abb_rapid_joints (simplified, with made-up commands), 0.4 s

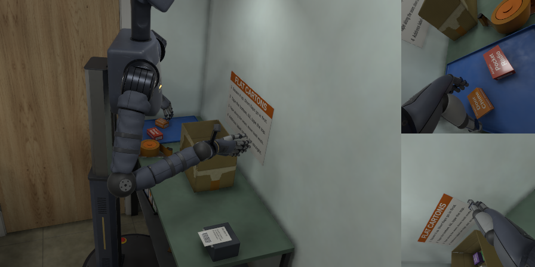R joints -11 33 -19 125 67 -30 63, 410 -48 383, 3 100 -4, 95 -4 -32, 30, tips 56 104 74, 27 143 97, 4 154 102, -18 145 98, -40 125 83. L joints -35 32 52 59 83 -68 -121, 95 653 83, 0 27 -96, -77 61 17, 88, tips 15 4 125, 21 -99 126, 4 -98 125, -13 -97 122, -27 -97 106. Torso joints 929. Base. Camera 224 -1395 1153, 5 87 -50, 100 -1 8
T_ROB_R: MoveAbsJ [-10.6,33.0,-19.2,124.8,67.1,-30.2,63.4], v10, fine, tool0;
T_ROB_R: g_MoveTo 29.7;
T_ROB_R: Set_thumb [55.9,103.6,74.1];
T_ROB_R: Set_index [26.9,143.1,96.8];
T_ROB_R: Set_middle [4.1,153.6,102.1];
T_ROB_R: Set_ring [-17.8,145.0,97.6];
T_ROB_R: Set_little [-40.2,124.7,83.2];
T_ROB_L: MoveAbsJ [-35.5,31.9,51.5,58.7,82.9,-67.8,-121.0], v10, fine, tool0;
T_ROB_L: g_MoveTo 87.8;
T_ROB_L: Set_thumb [15.3,4.3,124.6];
T_ROB_L: Set_index [20.9,-99.1,125.7];
T_ROB_L: Set_middle [3.5,-97.8,125.2];
T_ROB_L: Set_ring [-12.5,-97.5,122.0];
T_ROB_L: Set_little [-27.3,-96.6,106.2];
Set_torso [929.0];
Set_base [0.0,0.0,0.0];

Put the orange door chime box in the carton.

T_ROB_R: Set_thumb [56.5,104.0,74.4];
T_ROB_R: Set_index [27.0,143.0,96.8];
T_ROB_R: Set_middle [3.9,153.6,102.1];
T_ROB_R: Set_ring [-17.8,144.9,97.6];
T_ROB_R: Set_little [-40.2,124.9,83.2];
T_ROB_L: MoveAbsJ [-32.2,32.5,50.1,52.9,82.7,-66.6,-124.7], v60, fine, tool0;
T_ROB_L: g_MoveTo 90.8;
T_ROB_L: Set_thumb [15.4,6.0,124.4];
T_ROB_L: Set_index [20.6,-100.3,125.6];
T_ROB_L: Set_middle [3.6,-99.7,125.1];
T_ROB_L: Set_ring [-12.5,-100.2,122.0];
T_ROB_L: Set_little [-28.3,-100.6,104.6];
